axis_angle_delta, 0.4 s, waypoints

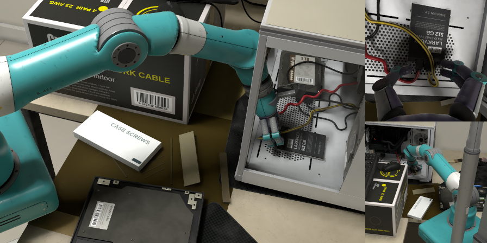R 658 -141 45, 28 -33 -90, -59 -80 11, 47, tips 0 -31 108, 10 31 109, -10 31 109. Camera 108 -675 846, 34 60 -72, 88 -48 2

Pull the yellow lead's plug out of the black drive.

position: 0.0 0.0 -1.2; rotation: 0.05 -0.97 0.25 0.1; gripper: 4.8; thumb: 0.0 0.0 0.0; index: 0.0 0.1 0.0; middle: 0.0 0.1 0.0
